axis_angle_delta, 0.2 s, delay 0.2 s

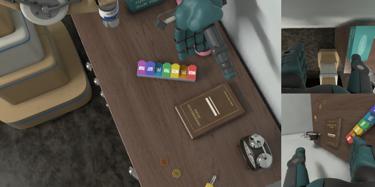R 619 -575 162, 4 -68 -73, -4 73 -68, 156, tips 0 -96 181, 43 93 184, 14 93 184, -14 93 184, -43 93 184. L 627 -1 217, 0 0 -100, 0 -100 0, 156, tips 0 97 180, 43 -93 183, 14 -93 183, -14 -93 183, -43 -93 183. Camera 332 -827 959, 9 28 -96, 92 -39 -3

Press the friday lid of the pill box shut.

right position: -0.6 0.1 -1.4; rotation: -0.21 -0.50 -0.84 8.4; thumb: 0.0 0.0 0.0; index: 0.0 0.0 0.0; middle: 0.0 0.0 0.0; ring: 0.0 0.0 0.0; little: 0.0 0.0 0.0
left position: 0.0 0.0 0.0; rotation: 0.07 0.89 -0.45 0.1
